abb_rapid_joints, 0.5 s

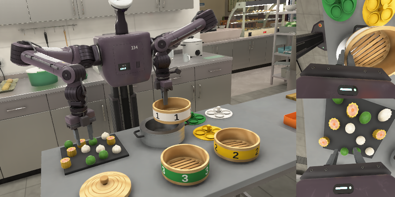R joints 124 65 -133 115 -74 8 116, 417 -324 108, -1 0 -100, -34 94 0, 48. L joints 120 33 -111 134 -70 16 96, 328 100 156, -1 1 -100, 100 -4 -1, 7. Torso joints 722. Base. Camera 1375 -390 584, -88 34 -33, 38 92 -8
T_ROB_R: MoveAbsJ [124.0,64.8,-133.3,114.8,-73.6,7.7,115.8], vmax, fine, tool0;
T_ROB_R: g_MoveTo 48.2;
T_ROB_L: MoveAbsJ [120.2,33.1,-111.4,133.5,-70.2,15.6,96.1], vmax, fine, tool0;
T_ROB_L: g_MoveTo 7.2;
Set_torso [722.3];
Set_base [0.0,0.0,0.0];

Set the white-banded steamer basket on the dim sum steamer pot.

T_ROB_R: MoveAbsJ [123.9,64.8,-133.3,114.8,-73.4,7.6,115.8], vmax, fine, tool0;
T_ROB_L: MoveAbsJ [116.1,23.5,-109.8,132.9,-67.3,11.5,97.3], vmax, fine, tool0;
T_ROB_L: g_MoveTo 0.2;
Set_torso [723.3];
